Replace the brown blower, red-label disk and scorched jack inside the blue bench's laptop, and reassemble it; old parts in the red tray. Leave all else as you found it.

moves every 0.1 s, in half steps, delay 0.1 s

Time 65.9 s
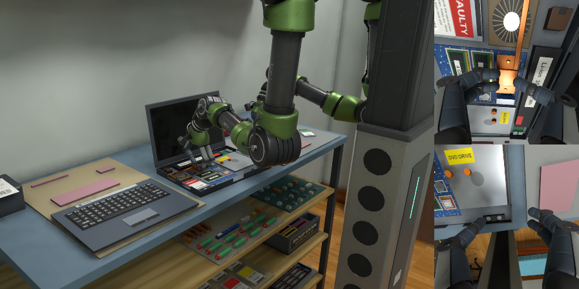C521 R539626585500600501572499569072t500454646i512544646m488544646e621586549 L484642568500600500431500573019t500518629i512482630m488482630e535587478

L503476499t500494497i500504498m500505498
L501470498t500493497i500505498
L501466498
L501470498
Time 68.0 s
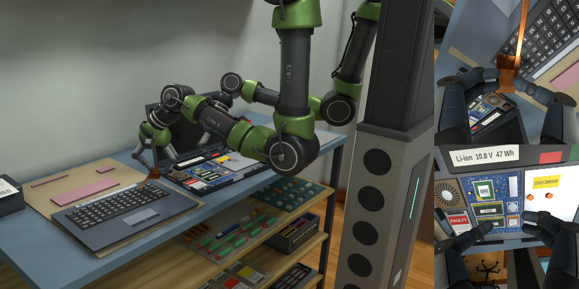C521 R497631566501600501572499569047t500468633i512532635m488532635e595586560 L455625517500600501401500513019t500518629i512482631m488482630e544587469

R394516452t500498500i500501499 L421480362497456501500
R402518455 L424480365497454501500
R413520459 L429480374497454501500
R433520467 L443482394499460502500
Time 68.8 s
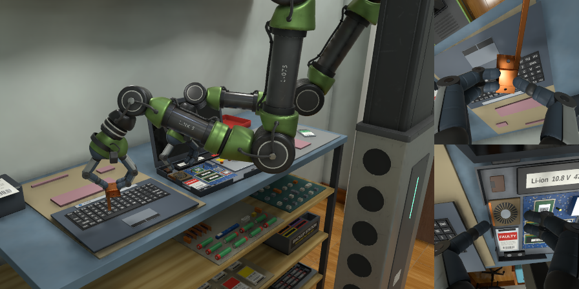C521 R471637555501600501572499569053t500465633i512534634m488534634e569578560 L435620481500600501405500470019t500518629i512482631m488482630e534587474

hold
hold
L503498499499500502500
hold
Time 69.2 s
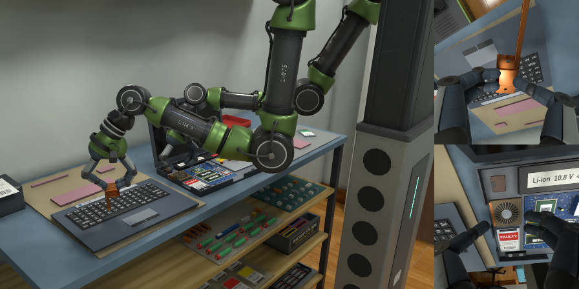C521 R470637555501600500573500569053t500465633i512534634m488534634e569578560 L434620481500600500405500469019t500518629i512482631m488482630e533587474

hold
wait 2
R504498501
R506496502 L503496503
hold
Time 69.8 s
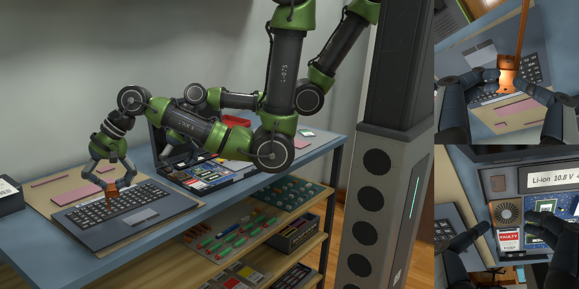C521 R471637555501600500573500569053t500465633i512534634m488534634e569578560 L434620481500600500405500469019t500518629i512482631m488482630e534587474

hold
hold
hold
R502518501502498501500
R501536503
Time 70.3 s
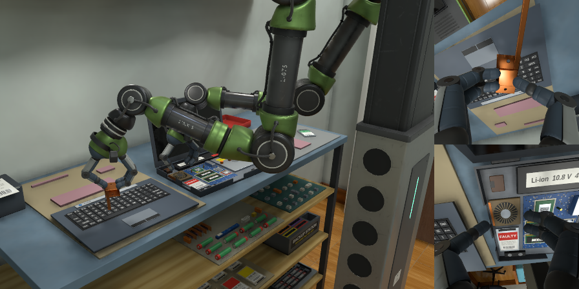C521 R471637555501600500573500569053t500465633i512534634m488534634e570578560 L434620481500600500405500469019t500518629i512482631m488482630e534587474

R501540503
R504530501499500502500
R504518501
R504512500
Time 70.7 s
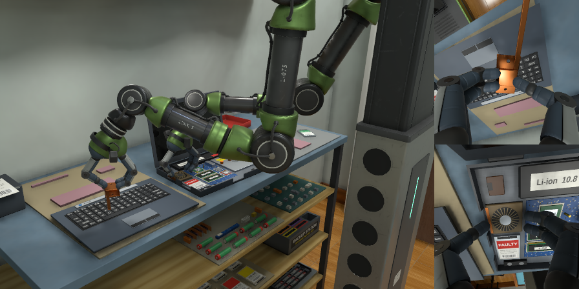C521 R471643555500600500572500569053t500465633i512534634m488534634e569577560 L434620481500600500405500469019t500518629i512482631m488482630e534587474

R503508499
R503506499t500504496i500496496m500496496
R502506501t500505496i500495496m500495496
R502506501
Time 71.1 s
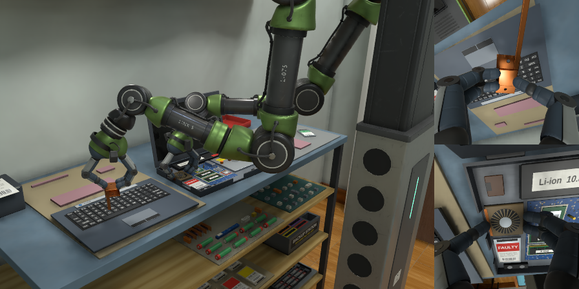C521 R471645555500600500572500569049t500467631i512532632m488532632e569578560 L434620481500600500405500469019t500518629i512482631m488482630e534587474

R502504501t500504499i500501500m500501500
Rt500502500i500499500m500499500
Rt500505498i500497499m500496499
R504502501t500508497i500493498m500493498
R504500501t500509497i500492498m500492498
R504498501t500509497
hold
R504496501
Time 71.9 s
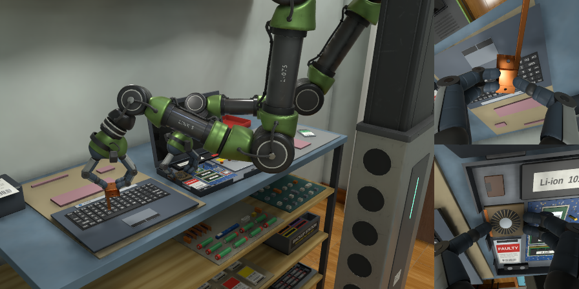C521 R471645555500600500572500569047t500468629i512532631m488532631e569578560 L434620481500600500405500469019t500518629i512482631m488482630e534587474

R502494501
R503490499
R503488499
R503486499
R504486501
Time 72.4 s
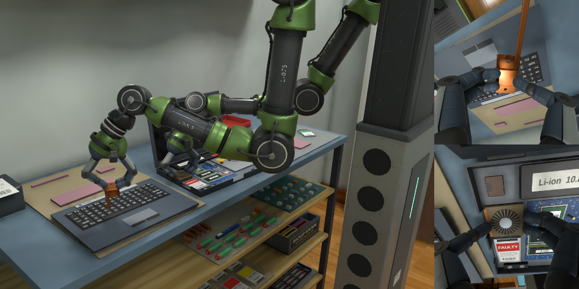C521 R471644555500600500572500569047t500468629i512532631m488532631e569578560 L434620481500600500405500469019t500518629i512482631m488482630e534587474

R502482501
R502478501
R502474501
R504480500
